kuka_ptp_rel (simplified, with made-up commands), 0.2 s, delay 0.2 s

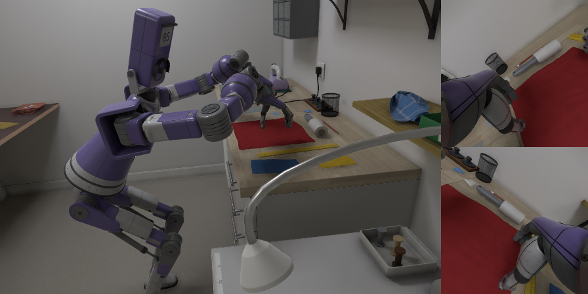R joints 134 29 -80 95 64 -87 63, 617 -59 945, 0 0 -100, 100 1 0, 81, tips 15 -1 124, 21 94 126, 4 96 125, -12 96 122. L joints 125 40 -62 97 62 -94 48, 617 161 978, 0 0 -100, -100 0 0, 42, tips 15 -19 124, 21 -75 125, 4 -75 125, -13 -76 122. Torso joints 262. Base. Camera 367 -1184 1368, 2 91 -40, 100 -6 -8

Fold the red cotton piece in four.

R: PTP_REL {A1 -0.09, A2 -0.06, A3 -0.06, A4 0.12, A5 -0.11, A6 0.00, A7 0.18}
R: GRIP(45.5)
R: SET_thumb({thumb_x 0.0, thumb_y 7.7, thumb_z -0.1})
R: SET_index({index_x 0.0, index_y -8.1, index_z -0.1})
R: SET_middle({middle_x 0.0, middle_y -7.0, middle_z 0.0})
R: SET_ring({ring_x 0.0, ring_y -7.1, ring_z 0.0})
L: PTP_REL {A1 -1.66, A2 0.66, A3 -0.30, A4 1.04, A5 -1.01, A6 1.13, A7 0.55}
L: GRIP(42.2)
